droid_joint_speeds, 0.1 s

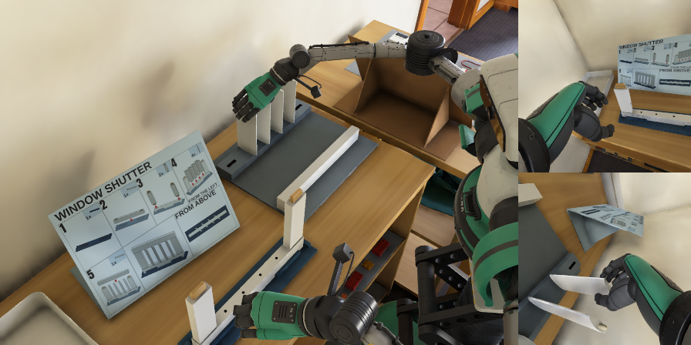R joints 90 64 -84 78 103 -42 -70, 658 -369 189, 50 -24 -83, 43 90 0, 31, tips 15 24 125, 21 70 126, 4 70 125, -13 70 122, -27 73 109. L joints 13 75 14 122 75 -64 40, 500 309 306, 21 -33 -92, -98 -7 -19, 44, tips 12 -17 124, 21 -76 126, 4 -77 125, -12 -77 121, -28 -79 109. Torso joints 234. Base. Camera 428 781 1174, 12 -68 -72, -99 -17 0

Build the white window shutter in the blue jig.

[0.00, 0.00, 0.00, 0.00, 0.00, 0.00, 0.00, 0.74, 0.010, 0.075, -0.005, 0.000, -0.035, 0.000, -0.005, -0.041, 0.005, 0.000, 0.000, 0.000, 0.000, 0.000, 0.000, 0.00, 0.00, 0.00, 0.00, 0.00, 0.00, 0.00, 0.54, 0.000, 0.000, 0.000, 0.000, 0.000, 0.000, 0.000, 0.000, 0.000, 0.000, 0.000, 0.000, 0.000, 0.000, 0.000, 0.000, 0.000, 0.000, 0.00]
